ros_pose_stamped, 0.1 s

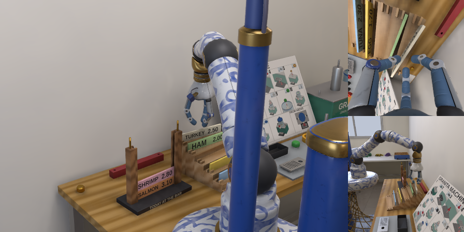R 578 -284 165, 0 0 -100, 100 -7 0, 27, tips 0 -21 146, 18 11 147, -18 11 147. Base. Camera -671 797 865, 73 -56 -38, -61 -79 1
pose: {position: {x: 0.5782, y: -0.2844, z: 0.1654}, orientation: {x: -0.731, y: -0.682, z: -0.003, w: 0.000}}
gripper: {position: 0.0266}
thumb: {thumb_x: 0.0000, thumb_y: -0.0212, thumb_z: 0.1463}
index: {index_x: 0.0184, index_y: 0.0109, index_z: 0.1466}
middle: {middle_x: -0.0185, middle_y: 0.0106, middle_z: 0.1465}
base: {forward: 0.0000, left: 0.0000, turn_left: 0.000}

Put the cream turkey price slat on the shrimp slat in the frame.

pose: {position: {x: 0.5783, y: -0.2844, z: 0.1571}, orientation: {x: -0.731, y: -0.682, z: -0.002, w: 0.000}}
gripper: {position: 0.0272}
thumb: {thumb_x: 0.0000, thumb_y: -0.0210, thumb_z: 0.1462}
index: {index_x: 0.0184, index_y: 0.0108, index_z: 0.1460}
middle: {middle_x: -0.0191, middle_y: 0.0107, middle_z: 0.1465}
